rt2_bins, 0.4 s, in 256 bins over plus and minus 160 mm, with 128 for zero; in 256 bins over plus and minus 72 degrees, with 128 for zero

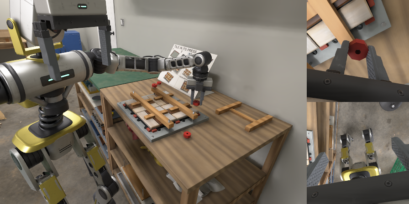R 394 -87 1258, 0 0 -100, 0 -100 0, 110. L 450 454 964, 0 1 -100, 92 40 0, 31. Base. Camera 712 -301 1364, -50 73 -46, 82 57 2

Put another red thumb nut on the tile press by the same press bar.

0 128 128 128 128 128 128 0 131 110 121 128 128 163 205 128 128 128
